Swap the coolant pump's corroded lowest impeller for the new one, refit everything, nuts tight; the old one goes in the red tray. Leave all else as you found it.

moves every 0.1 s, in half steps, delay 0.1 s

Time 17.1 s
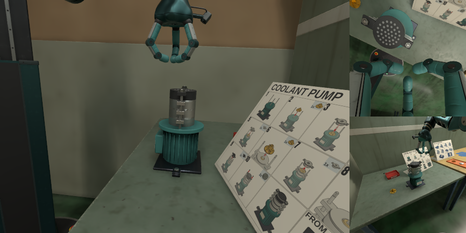C513 R498496388500600500491500400020t500482636i516509636m484509636e433451385

B500500534
R500498497 B500500525
R500498497 B500500518
R499500496 B500500510
hold
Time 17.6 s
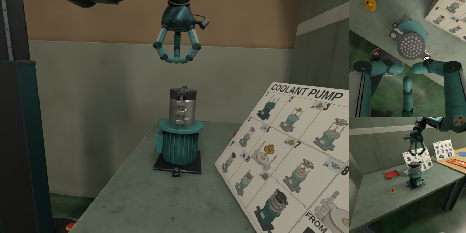C513 R500496400500600500500500400020t500482636i516509636m484509636e435451391

hold
hold
B500500500 E508500
E532500
E565500
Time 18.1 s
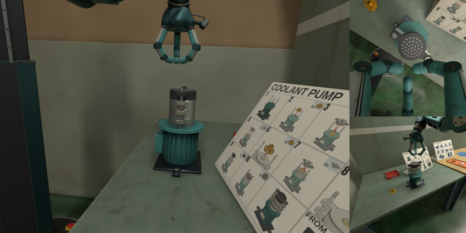C513 R500496400500600500500500400020t500482636i516509636m484509636e435451391

E597500
E617500
E619500
E601500
E567500
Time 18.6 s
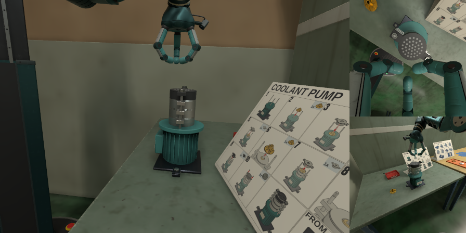C513 R500496400500600500500500400020t500482636i516509636m484509636e435451391

hold
hold
hold
hold
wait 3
B507500500
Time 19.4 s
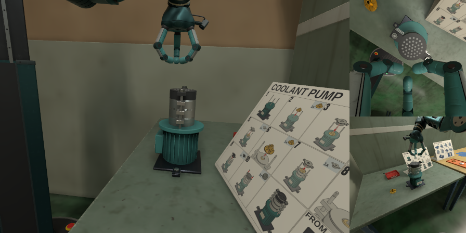C513 R500496400500600500500500400020t500482636i516509636m484509636e435451391

B520500500
B532500500
B533500500
B523500500
hold
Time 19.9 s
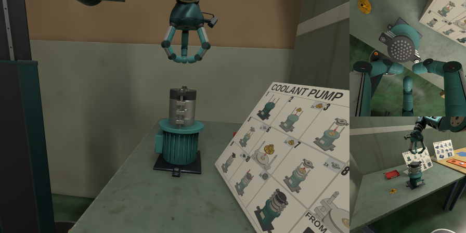C513 R509497391500600500500500400020t500482636i516509636m484509636e444451382

hold
hold
hold
hold
hold
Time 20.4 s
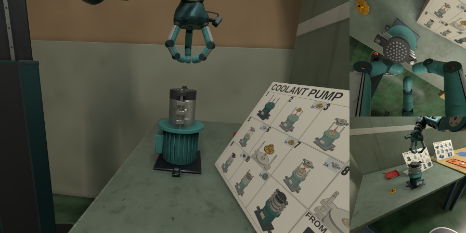C513 R508495392501600500500500400020t500482636i516509636m484509636e444451382

hold
hold
hold
hold
R499504510500514500500
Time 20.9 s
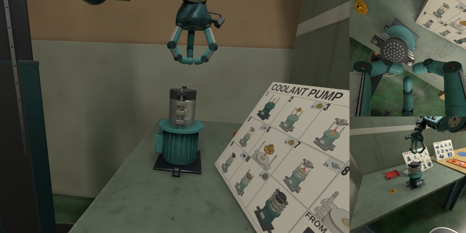C513 R509496391500600500500500400020t500482636i516509636m484509636e445451382

R502510520500528500500
R499516534500546500500
R494520551500562500500
R491524565500578500500
R490524571500586498500
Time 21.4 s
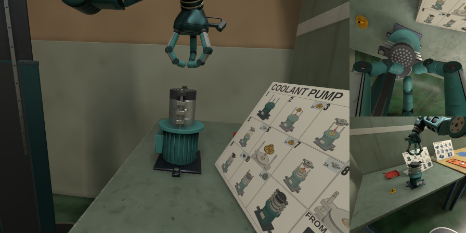C513 R508500400500600500462500407020t500482636i516509636m484509636e437460389

R491522565500580498500
R496520552500566500500
R499516536500548500500
R498510524500530498500
R497504512500514498500
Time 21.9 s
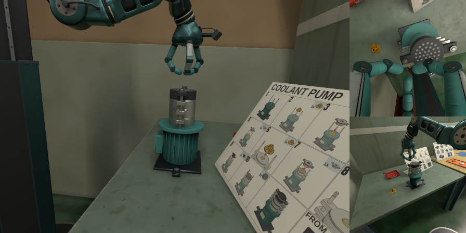C513 R507505413500600500417500444020t500482636i516509636m484509636e429465397

hold
hold
R500500498500500500500
R502502498500502500500
R502510498500510502500
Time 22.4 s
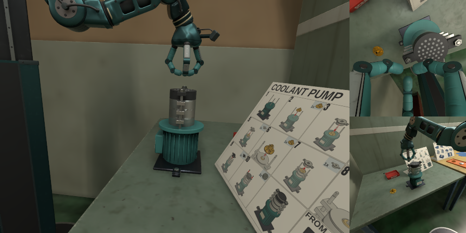C513 R507505414500600500415500448020t500482636i516509636m484509636e428466397

R500518498500520502500
R498526496502528500500
R498532496502530500500
R500530496500522500500
R500526498500512500500
